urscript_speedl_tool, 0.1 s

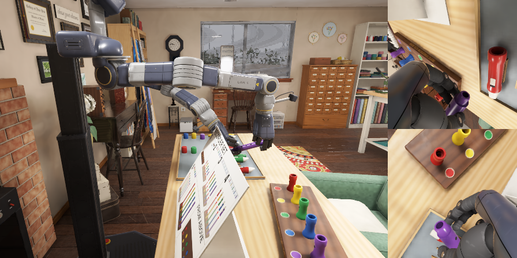R 277 324 892, 3 78 63, -2 63 -78, 29, tips 15 23 125, 24 66 126, 6 69 126, -10 40 66, -21 39 60. L 182 368 932, 87 48 14, 13 -50 86, 18, tips 15 -30 124, 24 -63 126, 7 -63 125, -10 -43 56, -22 -41 51. Base. Camera 496, 0 29 96, 100 1 0

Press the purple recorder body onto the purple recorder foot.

speedl(in_tool([0.000, 0.000, 0.000, 0.00, 0.00, 0.00]), a=5) # right
rq_move(204) # right
set_thumb([0.000, 0.017, 0.000]) # right
set_index([0.000, -0.021, 0.000]) # right
set_middle([0.000, -0.019, 0.000]) # right
set_ring([0.000, 0.000, 0.000]) # right
set_little([0.000, 0.000, 0.000]) # right
speedl(in_tool([0.000, 0.000, 0.000, 0.00, 0.00, 0.00]), a=5) # left
rq_move(247) # left
set_thumb([0.000, 0.000, 0.000]) # left
set_index([0.000, 0.000, 0.000]) # left
set_middle([0.000, 0.000, 0.000]) # left
set_ring([0.000, 0.000, 0.000]) # left
set_little([0.000, 0.000, 0.000]) # left
set_base([0.000, 0.000, 0.00])
